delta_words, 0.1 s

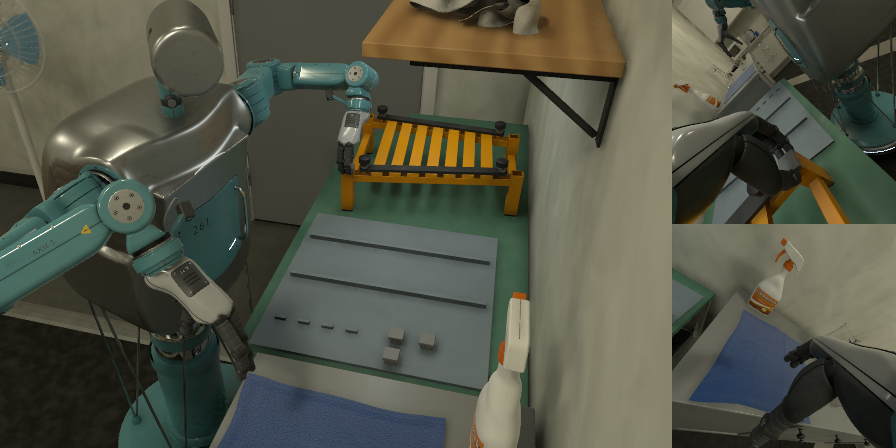R -169 590 565, 0 100 0, 80 0 -60, 96, tips 15 -12 123, 21 106 124, 4 106 125. L 25 724 1312, 1 100 0, 21 0 98, 24, tips 15 -27 124, 24 -65 125, 6 -66 125. Base. Camera 852, 0 57 82, 100 1 0

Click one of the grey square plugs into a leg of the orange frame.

R right 1 away 1i500500500 L up 2 away 1 tipaway 0 close 15t503471490i497514495m499514494
